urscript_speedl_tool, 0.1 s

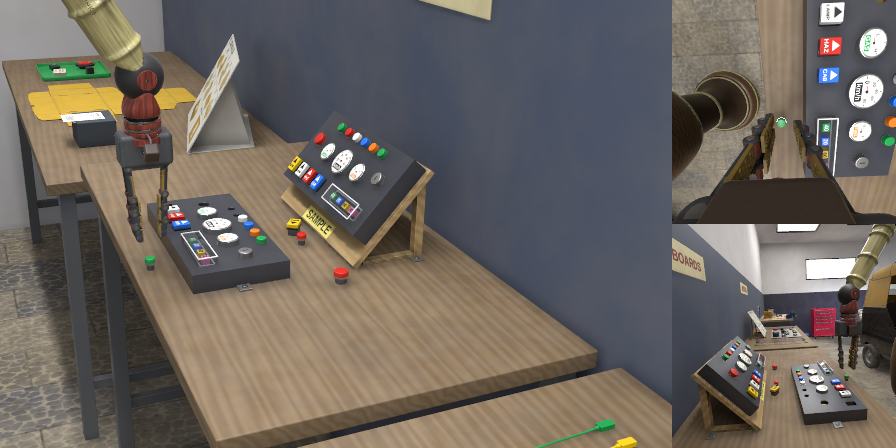R -326 603 1442, 0 100 1, 92 -1 40, 31. Camera 1545, 1 38 93, 100 -2 0

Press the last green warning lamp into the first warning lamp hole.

speedl(in_tool([-0.032, -0.012, 0.006, 0.00, 0.00, 0.00]), a=5)
rq_move(196)
